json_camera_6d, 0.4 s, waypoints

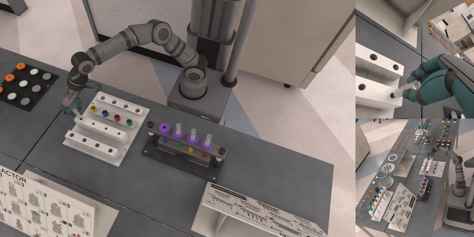R -405 -29 1004, -2 50 87, -72 60 -36, 10, tips 13 31 105, 19 53 104, 3 53 103. Base. Camera 990, 2 -50 -86
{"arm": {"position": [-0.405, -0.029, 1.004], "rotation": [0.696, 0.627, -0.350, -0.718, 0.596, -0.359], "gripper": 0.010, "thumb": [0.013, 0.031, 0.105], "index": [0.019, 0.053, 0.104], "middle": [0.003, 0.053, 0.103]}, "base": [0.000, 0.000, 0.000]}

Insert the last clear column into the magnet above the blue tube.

{"arm": {"position": [-0.393, -0.064, 0.944], "rotation": [0.696, 0.627, -0.350, -0.718, 0.597, -0.358], "gripper": 0.000, "thumb": [0.013, 0.038, 0.102], "index": [0.019, 0.049, 0.103], "middle": [0.004, 0.050, 0.102]}, "base": [0.000, 0.001, 0.000]}
